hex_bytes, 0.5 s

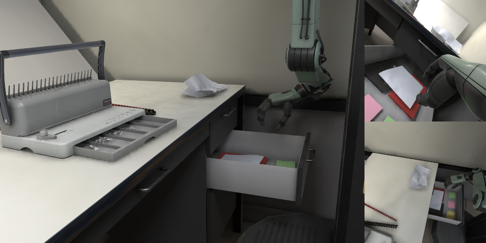R 351 431 1438, -30 95 5, -94 -31 15, 46, tips 20 23 149, 27 89 150, 5 88 150, -16 89 145. Camera 619, -1 27 96, 100 3 0

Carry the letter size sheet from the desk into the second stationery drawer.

7B08FA5C9946819AE451480172C7FB8018C78017FF8C48017FF8C3801
